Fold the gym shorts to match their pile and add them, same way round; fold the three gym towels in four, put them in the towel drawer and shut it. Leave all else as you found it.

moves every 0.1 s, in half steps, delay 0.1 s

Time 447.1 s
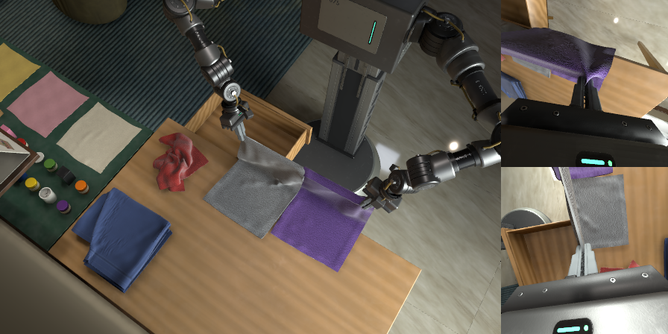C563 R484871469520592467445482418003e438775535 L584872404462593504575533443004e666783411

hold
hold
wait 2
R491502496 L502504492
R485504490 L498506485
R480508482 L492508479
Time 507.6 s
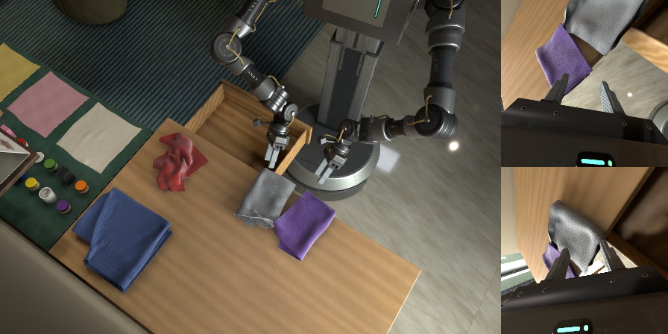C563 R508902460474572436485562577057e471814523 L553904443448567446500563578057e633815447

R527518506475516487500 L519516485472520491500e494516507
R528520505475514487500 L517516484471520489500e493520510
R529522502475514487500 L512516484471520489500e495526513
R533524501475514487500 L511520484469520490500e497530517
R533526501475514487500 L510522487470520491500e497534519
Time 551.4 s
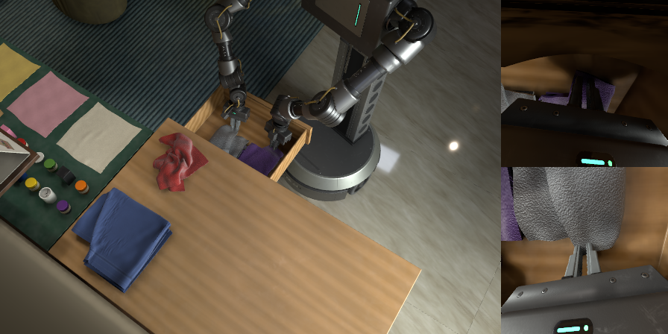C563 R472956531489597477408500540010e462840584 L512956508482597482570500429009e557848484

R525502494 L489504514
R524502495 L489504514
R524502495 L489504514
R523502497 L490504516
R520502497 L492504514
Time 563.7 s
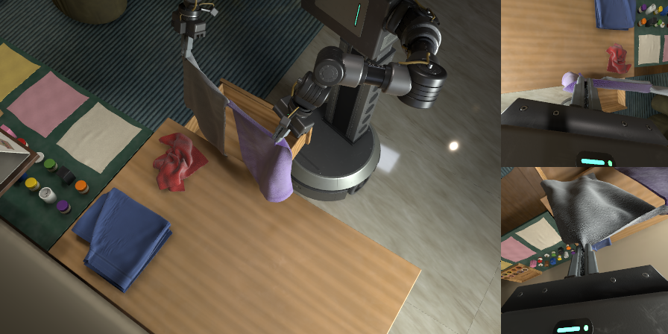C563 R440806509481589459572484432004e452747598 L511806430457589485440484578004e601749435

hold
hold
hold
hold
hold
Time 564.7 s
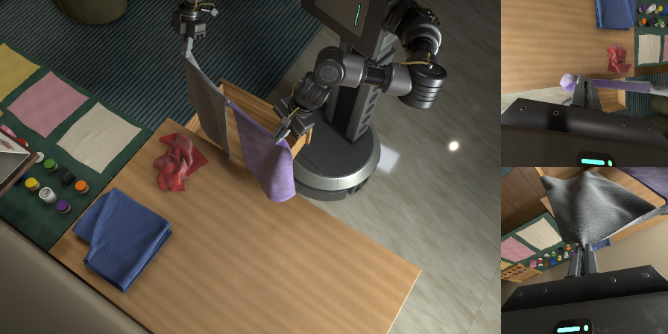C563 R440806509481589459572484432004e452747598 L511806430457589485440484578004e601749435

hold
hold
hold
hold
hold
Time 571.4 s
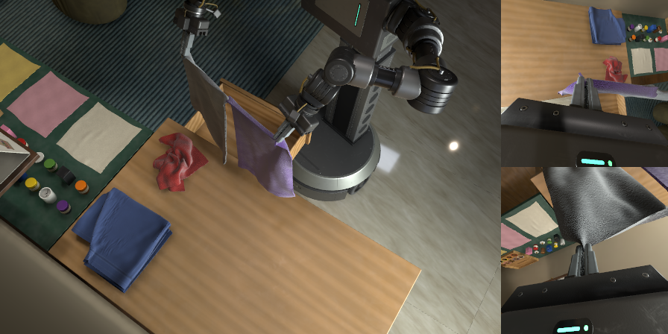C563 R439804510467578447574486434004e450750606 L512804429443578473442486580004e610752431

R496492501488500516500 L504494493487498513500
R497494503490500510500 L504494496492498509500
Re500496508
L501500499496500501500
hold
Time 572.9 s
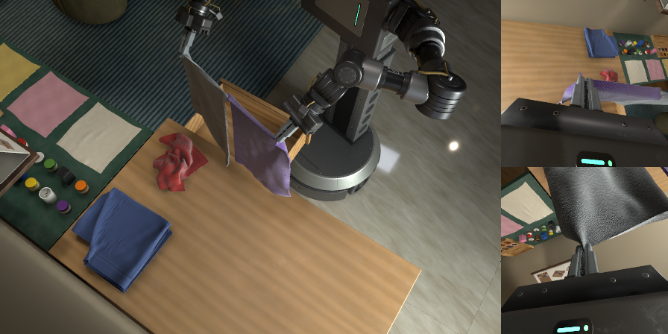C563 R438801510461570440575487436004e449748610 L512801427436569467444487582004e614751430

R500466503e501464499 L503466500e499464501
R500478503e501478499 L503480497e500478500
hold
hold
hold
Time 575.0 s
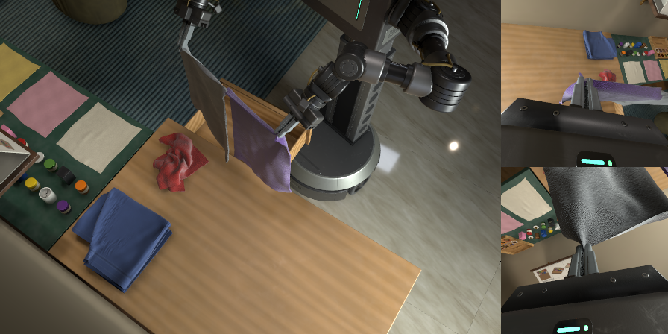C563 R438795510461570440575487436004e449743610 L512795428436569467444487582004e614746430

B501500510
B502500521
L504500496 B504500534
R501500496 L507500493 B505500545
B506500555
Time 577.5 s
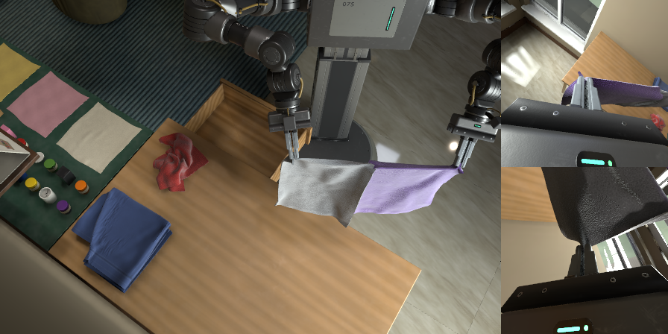C563 R522794402513569429599487505004e461744477 L632794394477569431403487520004e704746462

B559500499
B560500499
B555500499
B549500499
B538500500
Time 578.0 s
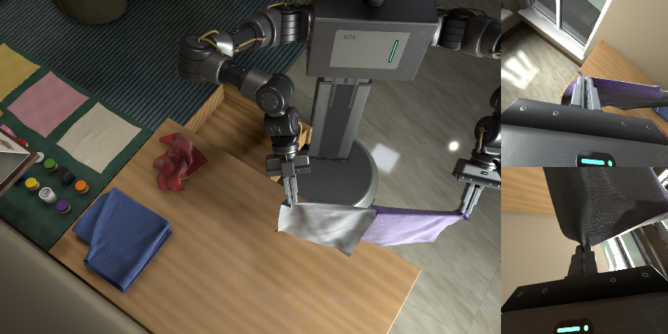C563 R520795370513570429599487505004e459744448 L630795362476569432403487520004e702746432

B526500500
B512500500
B503500495
B501500485
B503500472
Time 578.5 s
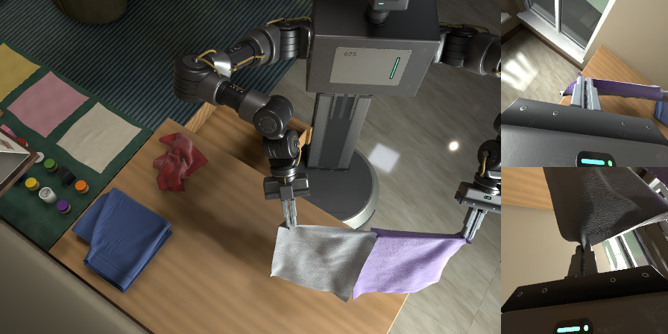C563 R516795363511570429599487503004e457744443 L626795352475569432403487522004e699746422

R492502498 L496502496 B505500460
B506500449
B507500439
R492500503500502500500 L498498500 B508500432
L499494506500500498500 B509499426
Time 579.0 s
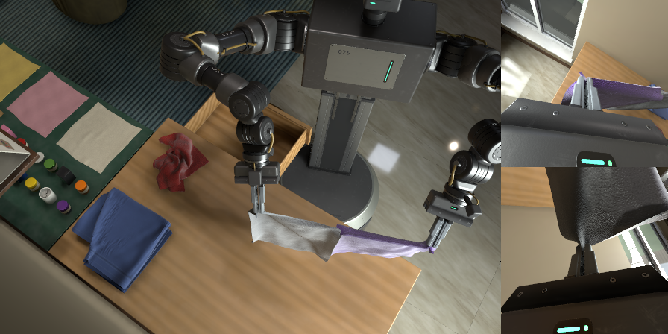C563 R490796372499570428598487487004e444744466 L597796343464570438408487538004e677746398

B509499423
B509499422
R496502500 B509499423
B509499427
B509499433
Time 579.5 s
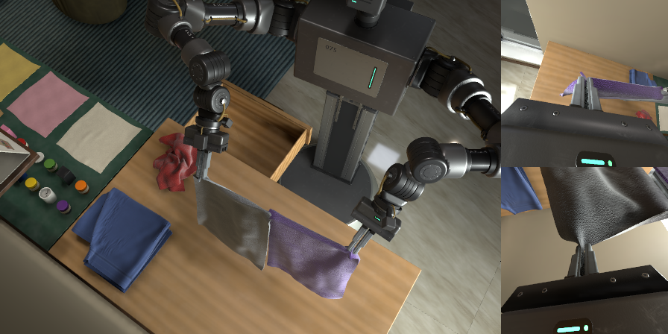C563 R452795401479569431590487459004e434744503 L546795342448570450423487562004e639746372

B508500438
L506498501 B506500448
R501498502 B504500459
L509500498 B503500471
R503498497 B502500484
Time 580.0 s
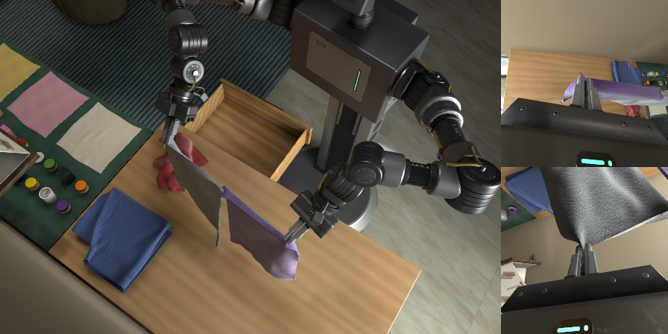C563 R431795426466569437581487442004e434744527 L512795350440570461436487576004e611746362

R505498496 L509500495
hold
hold
hold
hold
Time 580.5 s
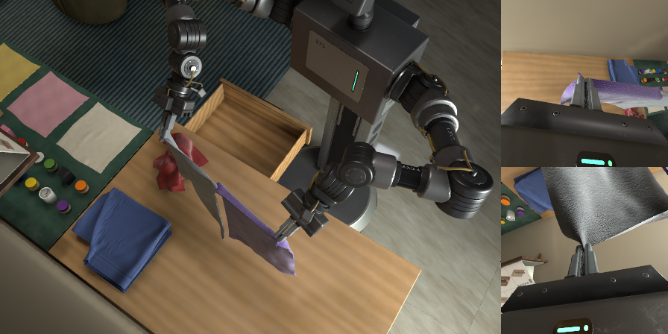C563 R430795427464569437580487441004e434744528 L510795351439569462438487577004e611746361

hold
hold
R499500501
hold
hold
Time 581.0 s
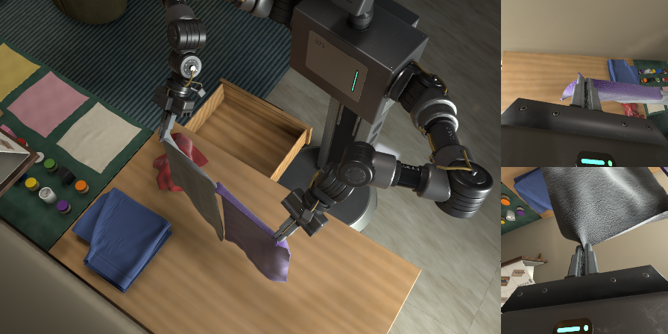C563 R430795427465569437580487441004e434744528 L510795351439569462438487577004e611746361

R500500500500500500500 L500500500
hold
R500500503
L503500500500500500500
hold
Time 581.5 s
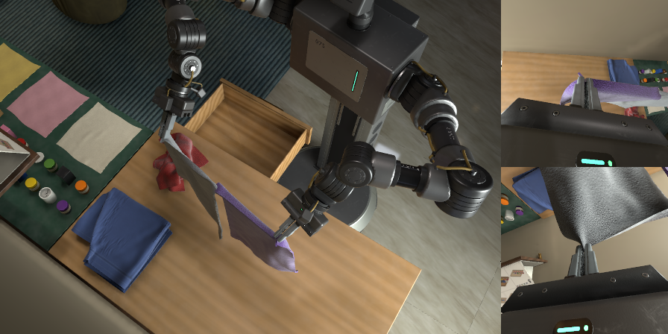C563 R430795427465569437580487441004e434744528 L510795351439569462437487577004e611746361

hold
hold
hold
hold
hold
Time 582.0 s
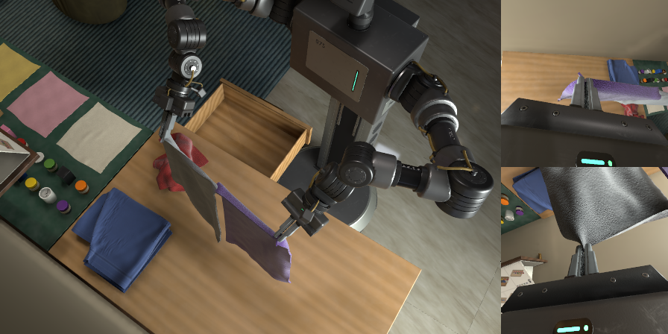C563 R430795427465569437580487441004e434744528 L510795351439569462437487577004e611746361

hold
L501498499
hold
hold
hold
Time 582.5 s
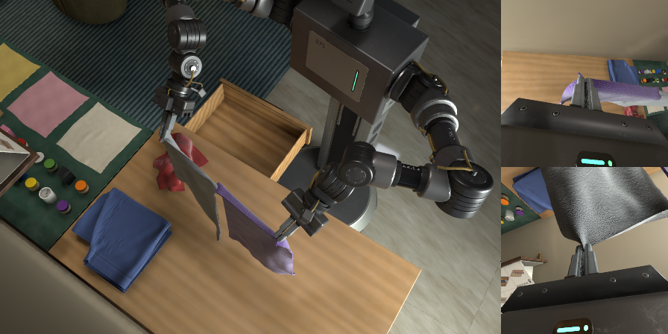C563 R430795427465569437580487441004e434744528 L510795351439569462437487577004e611746361

hold
hold
hold
hold
hold
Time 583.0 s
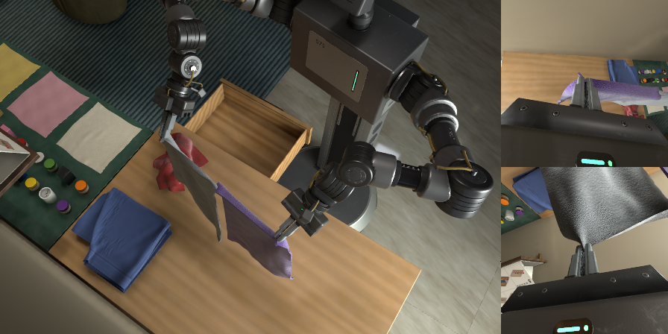C563 R430795427465569437580487441004e434744528 L510795351439569462437487577004e611746361

hold
hold
hold
hold
hold
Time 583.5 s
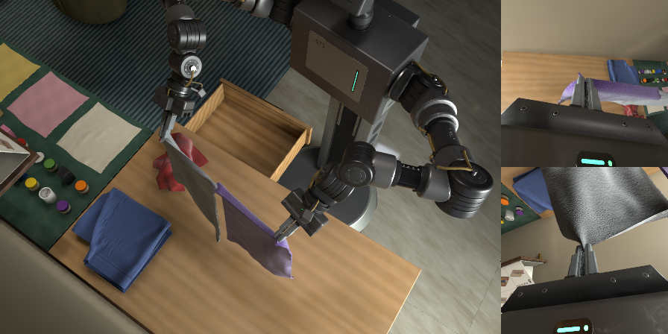C563 R430795427465569437580487441004e434744528 L510795351439569462437487577004e611746361

hold
hold
hold
hold
hold
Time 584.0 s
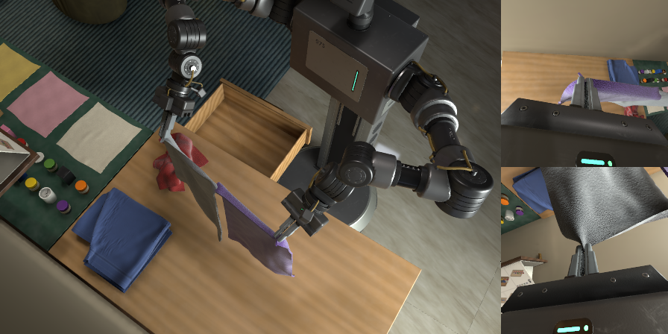C563 R430795427465569437580487441004e434744528 L510795351439569462437487577004e611746361

hold
hold
hold
hold
hold
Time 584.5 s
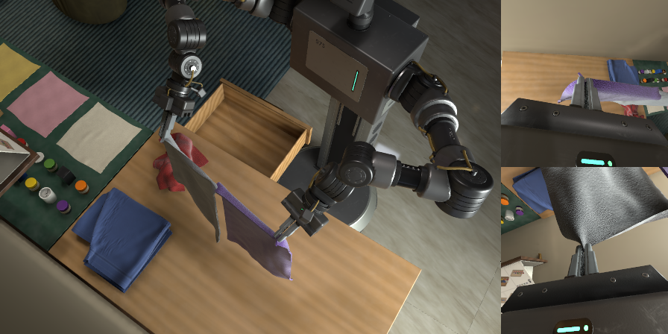C563 R430795427465569437580487441004e434744528 L510795351439569462438487577004e611746361

hold
hold
hold
hold
hold
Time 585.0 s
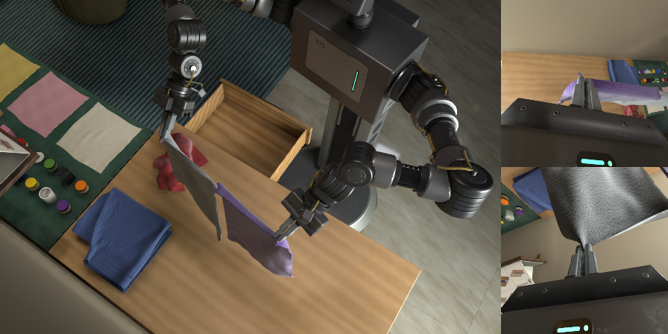C563 R430795427465569437580487441004e434744528 L510795351439569462438487577004e611746361

hold
R499500499 L503500497
R499500487 L508500491500498500500
R502500472499500501500 L514500477499496501500
R506500452500498503500 L521502463497496500500
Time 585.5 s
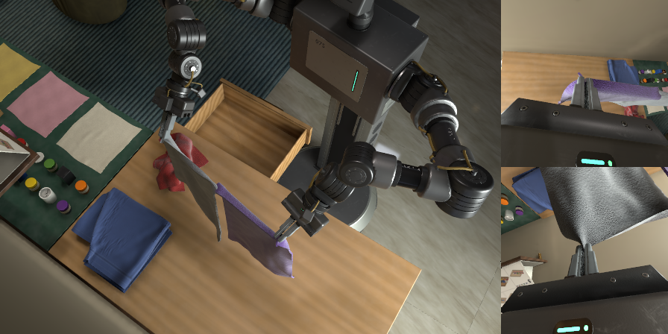C563 R430795425465569437580487441004e434744525 L510795350439569461437487576004e612747361

R508500437500496503500 L527502452497496500500
R507500424498494504500 L529502442497494503500
R506500417496492504500 L528502438496492504500
R505502418496494504500e516506440 L525502438494492503500
R499504421496494504500e519506440 L522502440496492501500
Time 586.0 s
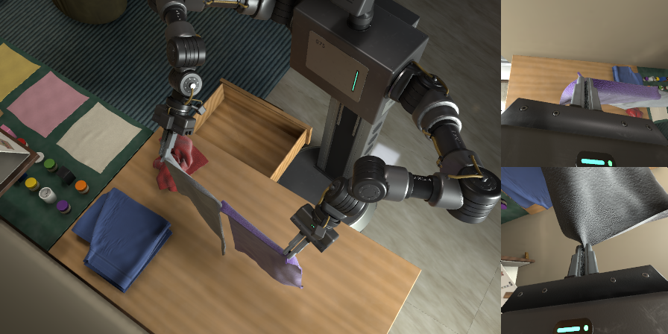C563 R432795407467567433583488446004e437746511 L516796337439566456433487573004e619751359

R496504423498494504500 L517504441496492501500
R496506426498492504500 L515506441496492501500
R493506426496492504500 L509506441494492503500e509510498
R490512426494494505500 L506510441494492503500e506512497
R485520423493496507500 L501520441493494504500e503520495
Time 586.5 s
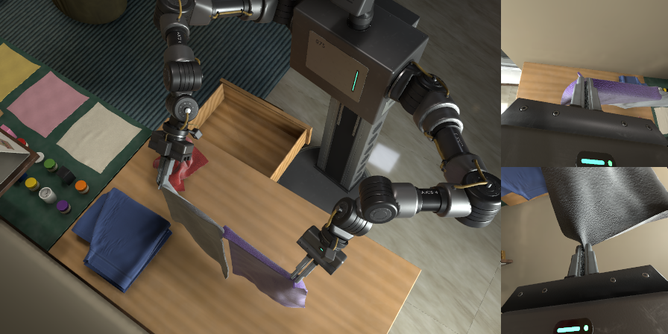C563 R431797388469564429587489452004e442750496 L519797322441563450429489570004e622755358

R483532424493496507500 L498534440491494505500e500530492
R486546443491496505500 L497548454491496505500
R493556471493496507500 L500558476491496505500
R503564503493498507500 L508564503493498504500
R511570525e478542520 L517570522494498503500
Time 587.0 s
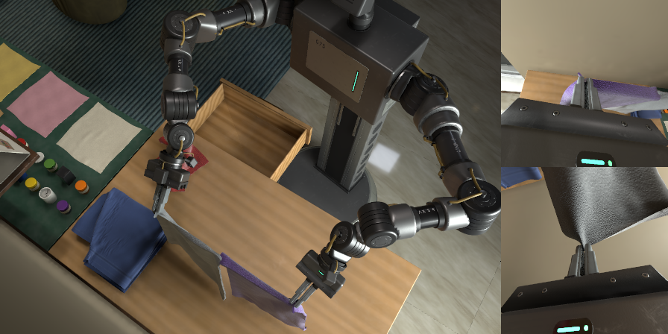C563 R428808373468557425589490455004e442761489 L519808311440557444427490568004e623764356

R521568538494500503500e476534527 L524566535494500503500
R525562542 L527562540494500503500
R529556547497500503500 L532558544
R533554551497500503500 L536556549497500503500e535526503
R532552554497500503500 L537552553
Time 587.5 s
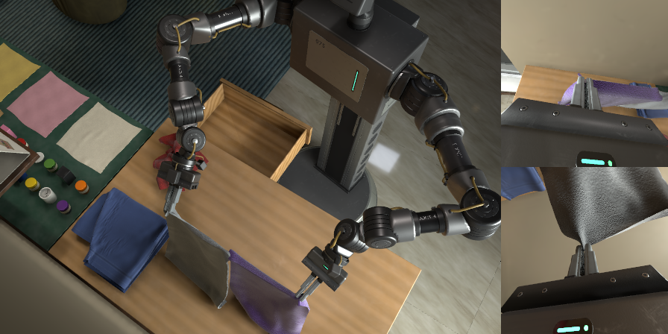C563 R435825385467553422589490456004e436769496 L526825322438553442427490568004e631773356

R534550556 L537550556497500500500
R534550556e486524526 L537550553
R534550556e487522525 L535550552
R534550553e489526523 L535552552
R534550553e489532523 L535550552
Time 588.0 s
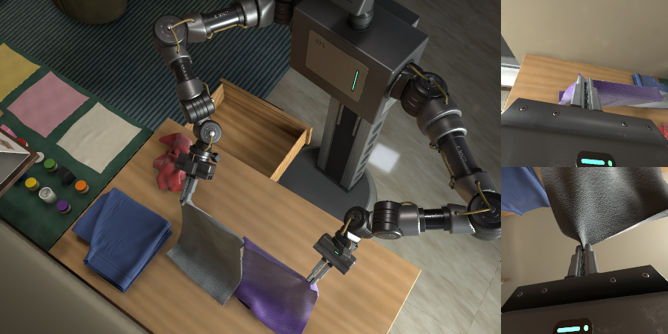C563 R445838398467552422589490456004e432776503 L535838336438552441428491568004e639781357

R534550556e489534523 L537552553
R534548556e492534524 L535550554
R532552554e490538522 L535552554
R533550551e490538522 L535550552
R532554554503498500500e494538524 L535554552501500499500
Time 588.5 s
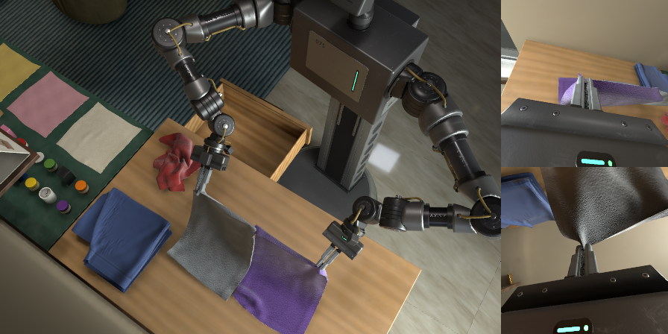C563 R453849411467552422589490456004e430785509 L543849349438552441427491568004e646792360

R534554553504498499500e496540522 L534554550503500497500
R534554553504500499500e496542520 L534554550503500497500
R533554551503500497500e497546524 L534552550503500497500
R531554550504500496500 L534554550503498497500
R531554550506500497500e504566534 L533554546503498497500e497584530
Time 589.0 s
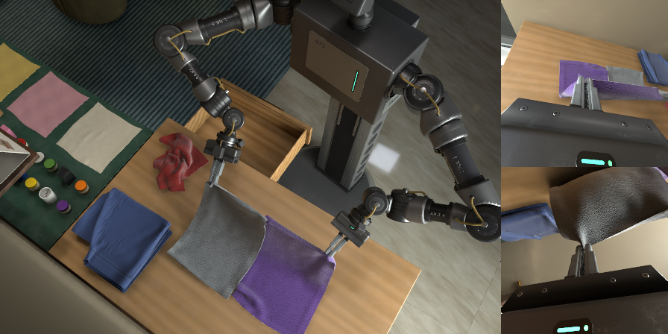C563 R461863424468556423589490455004e430797514 L552863362439556444428490568004e650811366

R531556550504498499500e509584543 L534554544502498496500
R531556550503498497500e516594548 L533554546502498496500
R531556550503500497500e523598547 L533556546503498497500
R530554548504500499500e529592541 L531556544503498497500e520560544
R530556548504500499500e534590544 L533558546504500496500e530552551
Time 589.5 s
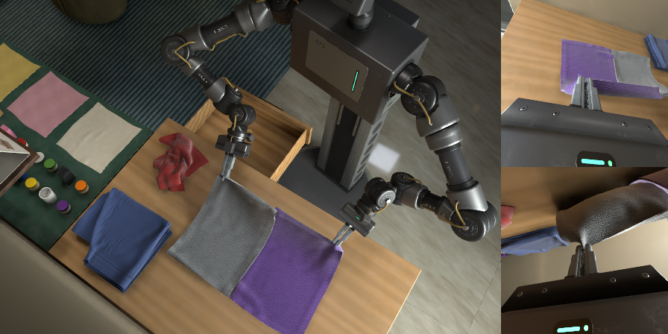C563 R471879438470560426589489456004e434819525 L561879376441560446427489567004e651829376

R529556547506500497500e536580543 L533558546506500495500e534548556
R529560547506502497500e532568536 L531558547506498495500e533542549
R527558545506500497500 L530558546506498495500
R529562547506500495500 L530562546506498495500
R527562545506500495500 L530562543506500495500
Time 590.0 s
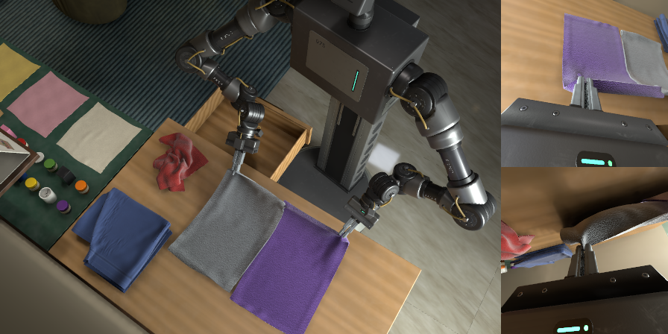C563 R478893449472565429589489455004e443836534 L568893387444565448426489567004e658839388

R527562545507500496500 L531562544509500495500
R529558544509500495500 L530560543509500495500
R527558543509500495500e521528532 L528558540507500493500
R522552537509500495500e517522528 L525552534507500493500
R515542529507500496500 L518542527507498493500
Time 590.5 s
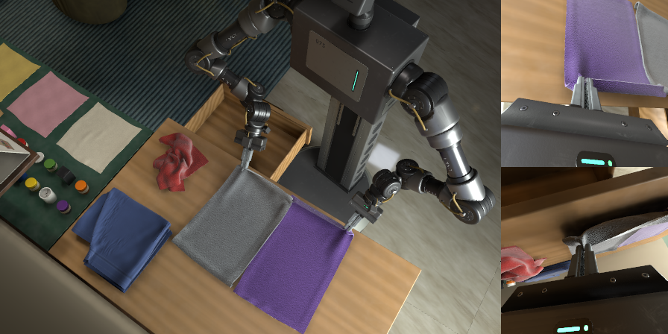C563 R485909461475570433588488454004e449844541 L576909398446570453426488566004e659843393

R510530520506500497500 L514530519507498496500
R505516512 L508516509
R501504504501500499500
hold
hold
